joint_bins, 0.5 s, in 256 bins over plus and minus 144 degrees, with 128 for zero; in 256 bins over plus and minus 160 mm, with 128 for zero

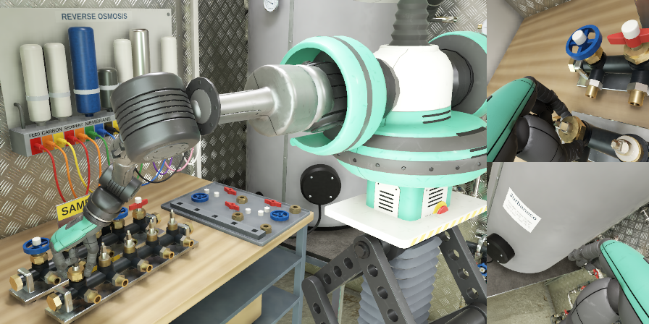R joints 66 118 -15 137 106 -94 58, 264 -355 486, -1 0 -100, 88 -48 -1, 96, tips 15 -12 123, 21 106 124, 4 106 125, -13 107 122, -28 104 102. L joints 61 98 -93 111 37 -58 102, 341 556 83, -1 0 -100, -47 -89 0, 14, tips 16 -27 124, 15 -67 125, 7 -44 66, -10 -41 58, -21 -41 52. Torso joints 336. Base. Camera -505 753 597, 77 -56 -32, -58 -81 1

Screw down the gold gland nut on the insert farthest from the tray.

128 128 128 128 128 128 128 255 128 128 128 128 128 128 128 128 128 128 128 128 128 128 128 123 133 129 124 140 157 88 0 128 127 127 128 130 127 128 127 127 127 127 127 128 127 127 128 128 128 128
